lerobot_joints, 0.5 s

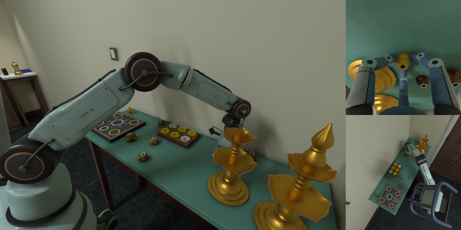R joints 38 42 69 5 62 2, 456 -384 17, -5 -1 -100, 74 -67 -2, 31, tips 0 -25 146, 20 12 146, -18 12 146. Torso joints 153. Base. Camera -84 -514 489, 72 55 -44, 61 -80 0
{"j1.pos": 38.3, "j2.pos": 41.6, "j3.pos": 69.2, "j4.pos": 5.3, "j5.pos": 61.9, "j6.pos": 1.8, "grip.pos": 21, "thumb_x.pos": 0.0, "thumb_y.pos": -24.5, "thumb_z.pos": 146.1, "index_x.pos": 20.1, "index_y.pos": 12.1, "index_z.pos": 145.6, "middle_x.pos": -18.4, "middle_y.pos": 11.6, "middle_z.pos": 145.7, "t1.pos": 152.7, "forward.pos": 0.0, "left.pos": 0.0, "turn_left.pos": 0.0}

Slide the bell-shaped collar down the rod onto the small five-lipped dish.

{"j1.pos": 39.1, "j2.pos": 38.4, "j3.pos": 60.3, "j4.pos": 5.0, "j5.pos": 74.0, "j6.pos": 2.2, "grip.pos": 11, "thumb_x.pos": 0.0, "thumb_y.pos": -9.8, "thumb_z.pos": 140.3, "index_x.pos": 5.0, "index_y.pos": 2.0, "index_z.pos": 137.5, "middle_x.pos": -3.4, "middle_y.pos": 0.6, "middle_z.pos": 137.7, "t1.pos": 152.8, "forward.pos": 0.0, "left.pos": -0.2, "turn_left.pos": 0.0}
